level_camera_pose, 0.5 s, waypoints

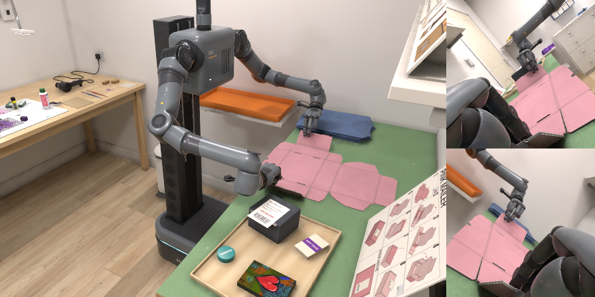R 174 692 993, 31 86 41, 51 -51 69, 0, tips 17 34 122, 24 47 122, 6 49 124, -13 40 61. L 391 690 1388, -17 86 -47, 31 50 81, 0, tips 17 -33 122, 23 -47 124, 6 -49 123, -13 -40 59. Base. Camera 741, 0 49 87, 100 -1 0
R543673498531586541551449569000t500500500i500500500m500500500r500500500 L598673597483586453531550581000t500500500i500500500m500500500r500500500 B500500500

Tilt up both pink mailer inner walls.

R546671505509599511560486579000t504526489i499490495m500482488r500501497 L595670591495599487536514592000t504473489i499516492m500512493r500499498
